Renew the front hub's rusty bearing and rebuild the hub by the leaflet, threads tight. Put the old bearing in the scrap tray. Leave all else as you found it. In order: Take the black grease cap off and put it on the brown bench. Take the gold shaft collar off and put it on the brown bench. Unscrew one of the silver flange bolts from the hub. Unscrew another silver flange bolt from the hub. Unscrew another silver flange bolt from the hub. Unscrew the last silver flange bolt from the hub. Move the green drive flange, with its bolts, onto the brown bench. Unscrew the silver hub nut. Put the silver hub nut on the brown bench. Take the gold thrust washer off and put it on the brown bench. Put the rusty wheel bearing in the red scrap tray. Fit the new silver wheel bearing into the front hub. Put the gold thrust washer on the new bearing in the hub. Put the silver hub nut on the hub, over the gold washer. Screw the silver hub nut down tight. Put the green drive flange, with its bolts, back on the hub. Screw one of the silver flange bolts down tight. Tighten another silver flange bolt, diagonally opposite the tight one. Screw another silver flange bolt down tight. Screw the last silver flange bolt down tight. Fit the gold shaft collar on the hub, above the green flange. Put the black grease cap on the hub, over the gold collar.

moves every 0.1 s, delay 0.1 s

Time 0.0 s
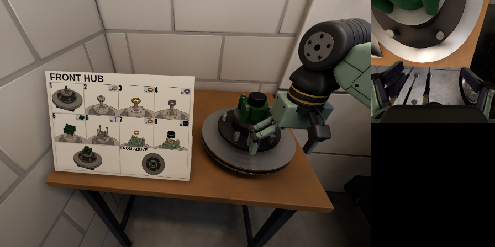C540 R557581321500600500600500493120e583544238

hold
R500497500
R500491500e500491500
R500484500e500483500
R500484500e500482500
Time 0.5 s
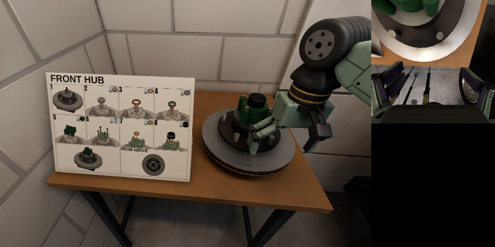C540 R557581321500600500600500493120e583545238

R500490500e500489500
hold
hold
hold
hold
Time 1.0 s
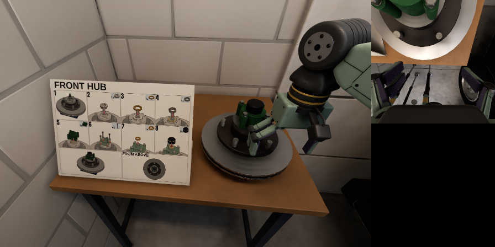C540 R557581321500600500600500493120e583544238

R499485500500500500460e500498505
R496470501500500500460e500496511
R488461504500499500460e499494520
R478459507500498500460e500498533
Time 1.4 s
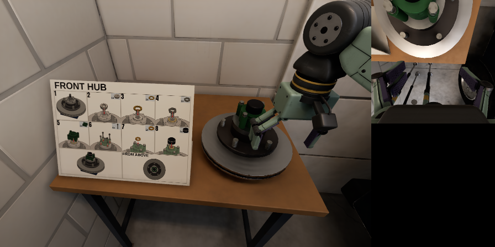C540 R556574321500600500600500493111e583544240

R466465511500497500460e499499542
R458474513499497500465e494493543
R452480515499496500500e489487542
R452483515500496500500e486486539
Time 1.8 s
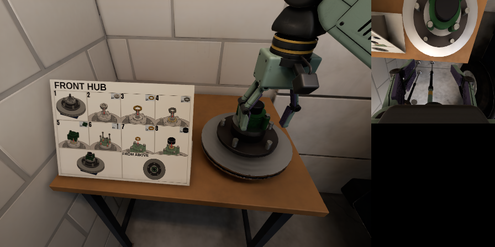C540 R541560326500600500600500497076e582542255

R458487513500497500500e486487532
R467490510500498500500
R482495505
hold
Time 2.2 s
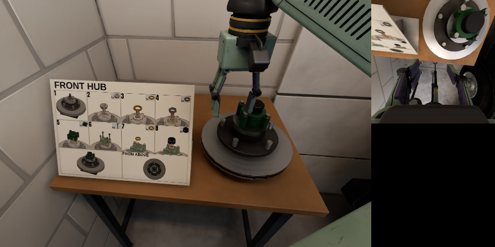C540 R525555331501600500600499501064e577536268

R500500500
R500500500
B501500500
B509497495
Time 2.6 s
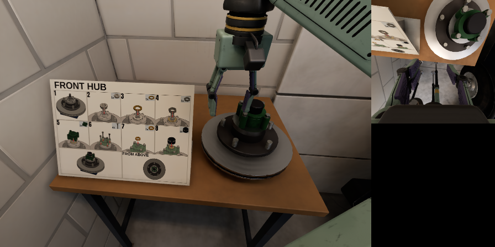C540 R525554331500600500600500501064e576535269

B523493487
B538488479
B548485473
B553483470
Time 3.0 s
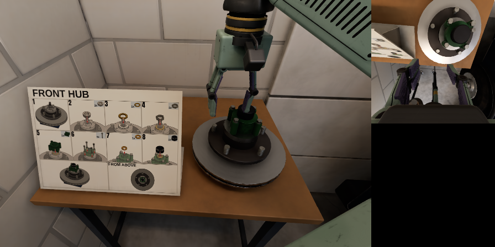C540 R525554331500600500600500501064e574535268

B550484472
B540487478
B526492486
hold
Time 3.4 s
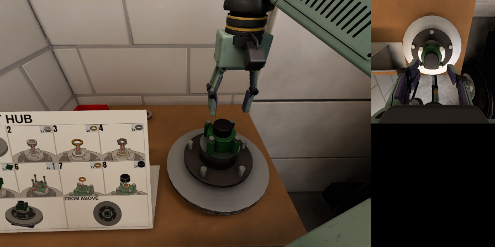C540 R525555331500600500600500501064e575535268

hold
hold
hold
hold
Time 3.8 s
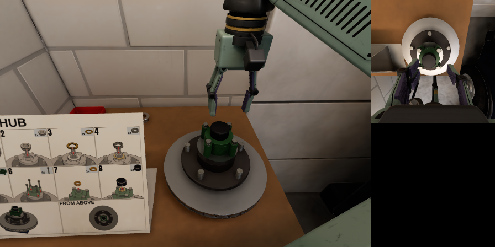C540 R525554331500600500600500501064e576535270

hold
hold
R495512498
R491524497500499500500
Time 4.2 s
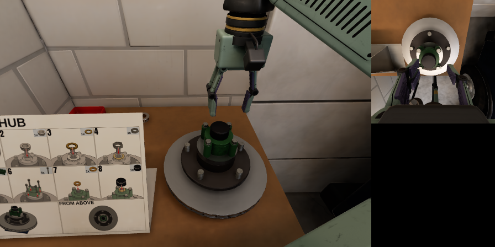C540 R525555331500600500600500501064e576535269

R492526498
R495522499
R498519499
R499517499e504506497
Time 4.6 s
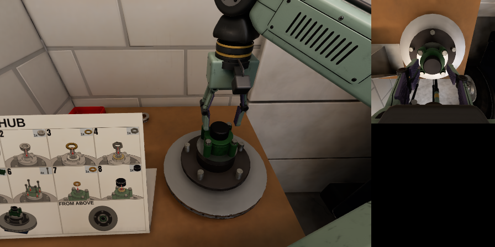C540 R522565330500600500600500502064e578539270

R500509500
R500503500
hold
R500500500500500500468
hold
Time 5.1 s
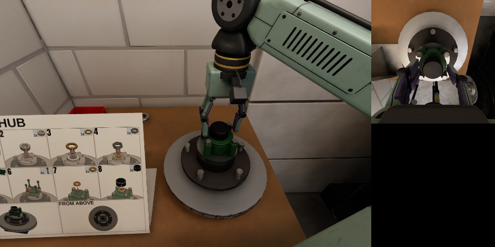C540 R522569330500600500600500502064e579541269

hold
hold
hold
hold
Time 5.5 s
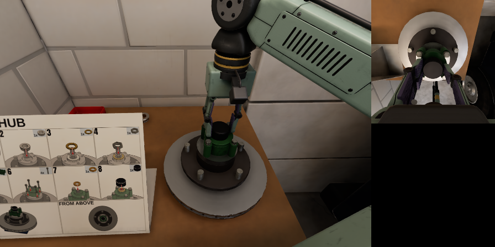C540 R522569330500600500600500502046e579541269

hold
hold
hold
hold
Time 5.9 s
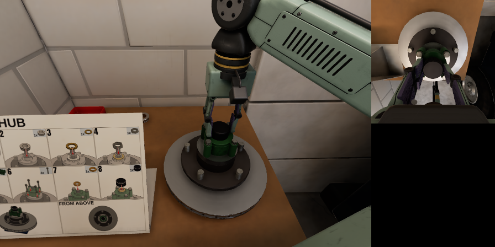C540 R522569330500600500600500502045e579541269

R500498500
R500496500
R500493500
R500494500
R500494500
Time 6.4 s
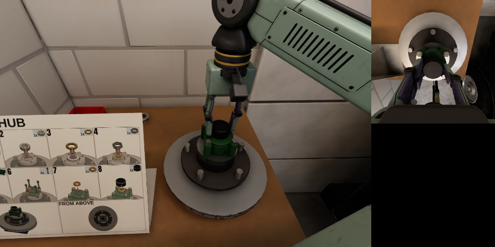C540 R521567330500600500600500502045e579540269

R500493500
R500495500
R499498500
hold
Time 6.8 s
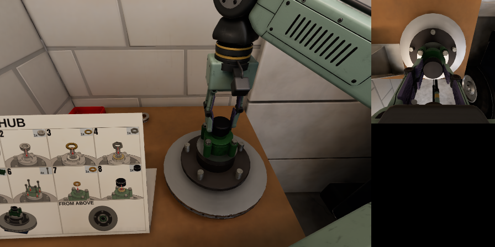C540 R522565330500600500600500502045e578539270

R500500500
R500498500
R501490503500499500500
R502481509500498500500
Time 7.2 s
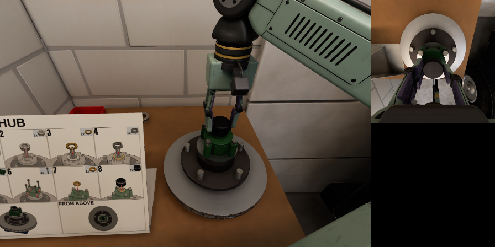C540 R521564330500600500600500502045e578539270

R505484522500495500500e491494515
R508492535500492500500e490498523
R510501547500489500500e489504532
R512506553501487500500e488508536
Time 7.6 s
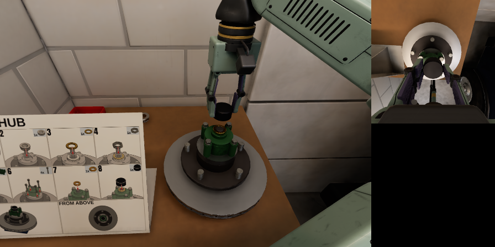C540 R523558338500600499600500509045e575537276

R512513554501486499500e488512536
R512520553502485499500e489515534
R511528550502483499500e491519530
R510536544501483500500e494520524
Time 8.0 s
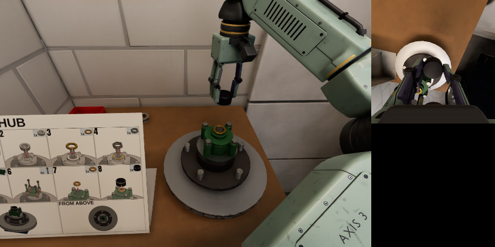C540 R528563360500600499596501528045e570542291

R508543536501483500500e497514514
R507549529502484499500e501516509
R505552520502485499500e505523507
R503556514501485500500e508529505
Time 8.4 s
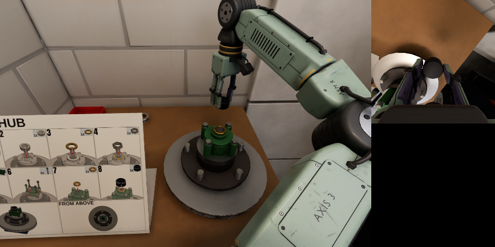C540 R532580376500600499586500551045e568549299

R502559509500486501500e510531502
R501555504501488500500e510530500
R500549501501490500500e509527498
R500540500500492500500e506520498
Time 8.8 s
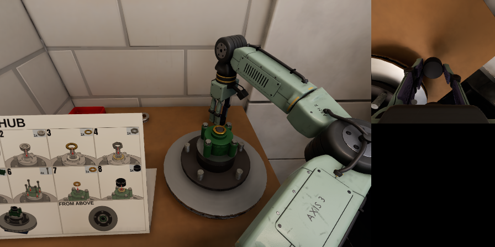C540 R533604380500600500575500566045e571561301

R500525500500495500500
R500512500
R500504500
R500501500500500500517
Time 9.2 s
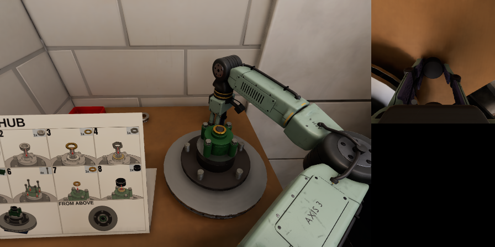C540 R533615380500600500569500572045e573567300

hold
R500501500
hold
hold
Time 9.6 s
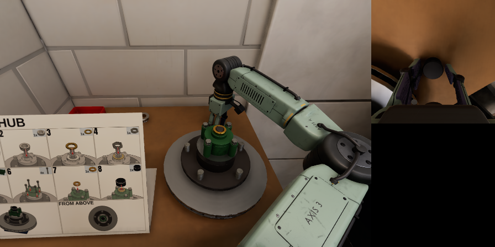C540 R533616380500600500569500572060e573567300

hold
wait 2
R500484500
R500467500500502500474
R500452499500506500500e493475501
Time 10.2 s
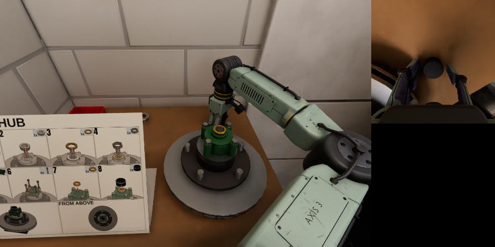C540 R533614380500600500569500572062e573566300

R499447498500510500500e491470501
R498443496500513500500e490469500
R498443492500514500500e491470497
R497446485500515500500e493470492
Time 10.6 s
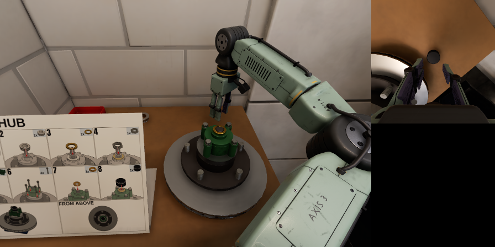C540 R533592379500600500578500563040e570555300

R496448478500516500500e495471489
R494453470499517500500e498473484
R492458463499518500500e502474477
R490467457500517500500e506478471
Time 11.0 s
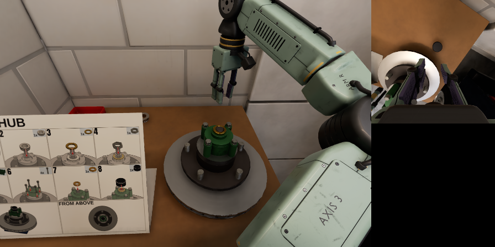C540 R531570371500600500590500543036e568543295

R489473450500517500500e509481466
R489483447499516501500e510485464
R488490446499515501500e511488462
R488496448499513501500e513500470
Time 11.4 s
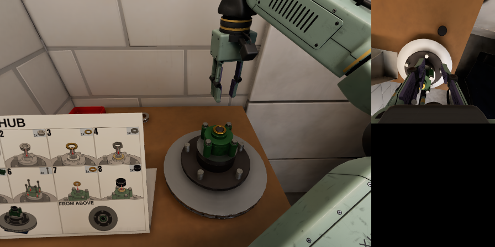C540 R526558351500600501598499520036e571534281

R490502453498511501500e514509479
R493511466498508501500e512512486
R496517482499504500500e509510490
R498513493
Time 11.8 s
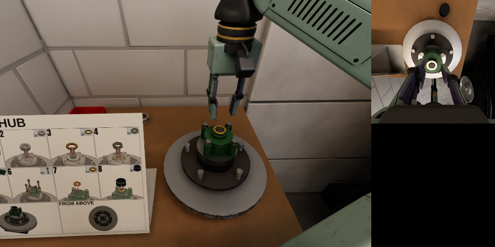C540 R522559332500600501600500504036e576536270

R500505498
R500501500499500501500
hold
hold
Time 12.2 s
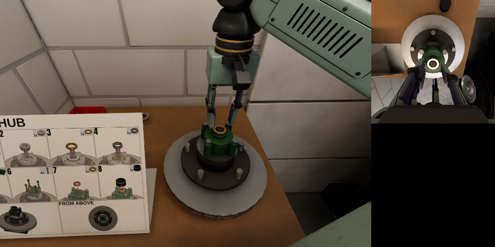C540 R521562330500600500600500502036e577538269

hold
R500508499
R501515499
R501515499
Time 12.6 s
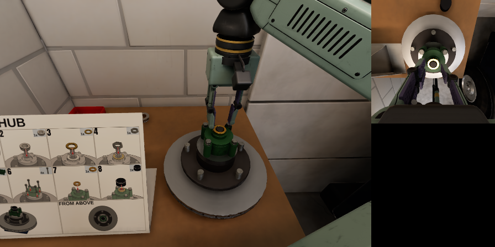C540 R521563330500600500600500503036e578538269

R500510499
R500508500
R500508500
R500505500
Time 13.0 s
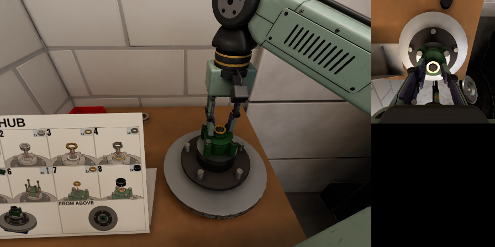C540 R522568330500600500600500502036e579541269

hold
R500503500500500500490
R500503500500500500490
R500503500500500500490
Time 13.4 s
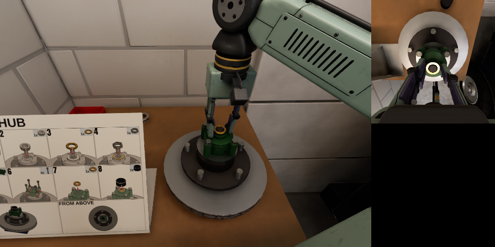C540 R522569330500600500600500502036e580542269

R500503500500500500490
R500503500500500500486
hold
hold
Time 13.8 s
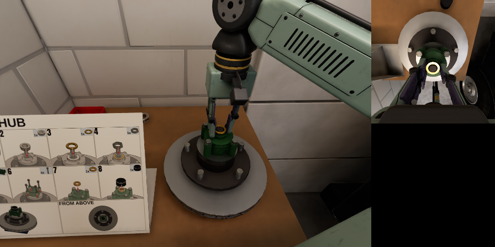C540 R522569330500600501600500502030e580541269

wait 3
R500500500
R500498500
R500497500
R500496500
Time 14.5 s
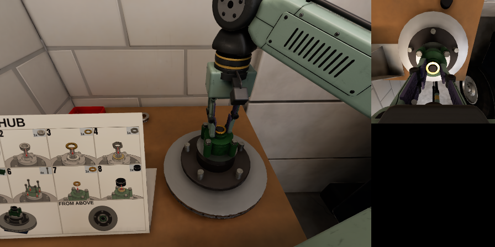C540 R522569329500600500600500502030e580541269

hold
R500496500
hold
R500500500
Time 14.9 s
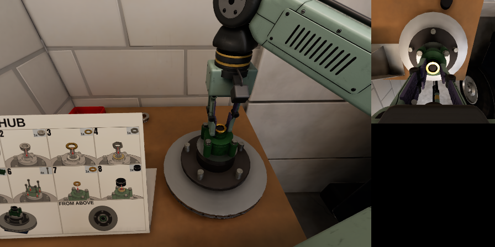C540 R522568330500600501600500502030e579541269

hold
hold
R502489503e496492500
R505479507500499500500
R513481517500497500500
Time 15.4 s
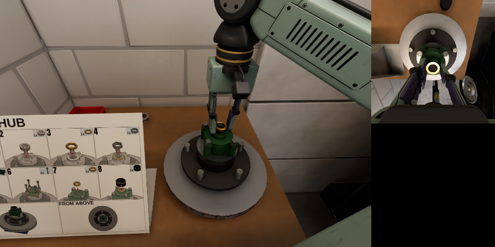C540 R522565330500600500600500502030e579540269

R521491528500495499500
R529500538500493499500
R533506543500491499500e497510521
R534513544500490500500e497510519
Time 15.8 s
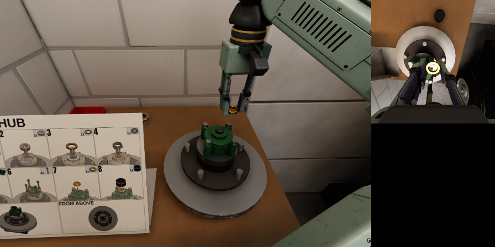C540 R532561343500600500599501511030e577541275

R534520543501490499500e496504513
R531528540502489499500e499507510
R528535536502489499500e501514513
R523542530501489500500e505524513
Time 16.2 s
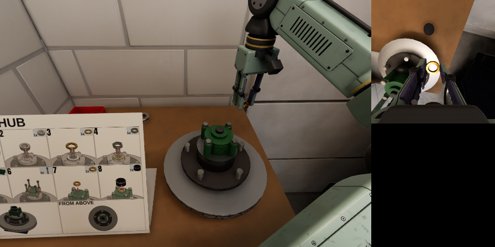C540 R545570360499600499597501526030e576544282

R519550524501489499500e506525510
R513554518501489499500e506517501
R509557512501490500500e507517498
R505556506501491500500e509523497
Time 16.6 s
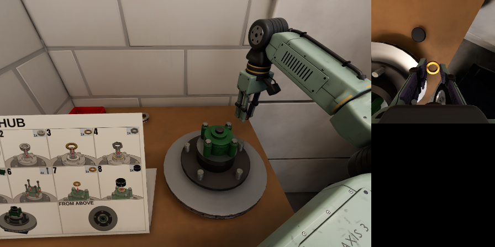C540 R552591369500600499592500540030e578552286

R502557503501491500500e510529497
R500549501501493500500e508525497
R500539500500495500500e505520499
R500524500500497500500e503512499
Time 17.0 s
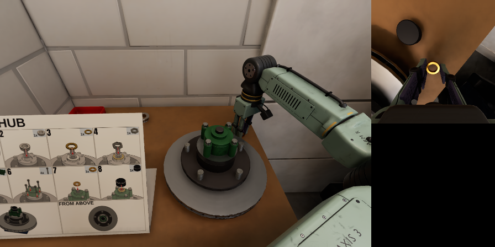C540 R553613370500600500587500550030e581563285

R500513500
R500504500
R500502500500500500512
hold
